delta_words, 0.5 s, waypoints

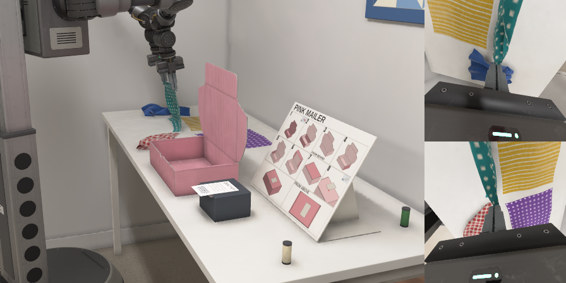R -160 436 2246, 17 98 10, 94 -19 29, 2. L -220 437 2441, 17 98 6, -94 18 -29, 2. Base. Camera 1412, 0 29 96, 100 -1 0

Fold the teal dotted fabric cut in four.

R left 37 down 38 near 12 ccw 1 tipright 2 close 2 L left 40 down 38 near 13 tipright 2 close 2 B500500500
